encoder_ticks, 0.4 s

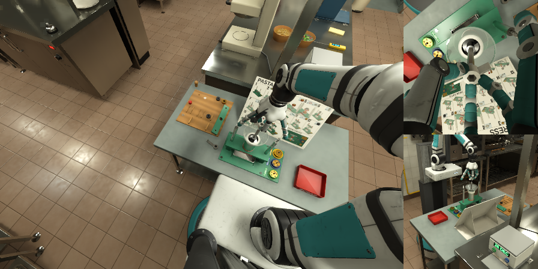R joints -19 0 127 0 53 13, 428 127 321, 0 0 -100, 100 9 0, 20, tips 0 -18 146, 89 -29 145, 12 15 146, -10 14 146, -96 -31 142. Torso joints 722. Base. Camera 0 214 890, 43 19 -88, 41 -91 0
1835,2048,3487,2051,2654,2198,20,0,-18,146,89,-29,145,12,15,146,-10,14,146,-96,-31,142,722,0,0,2048

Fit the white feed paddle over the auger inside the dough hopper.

1839,2066,3499,2056,2625,2171,5,0,-10,142,89,-29,146,7,7,142,-6,9,143,-96,-31,142,722,0,0,2048
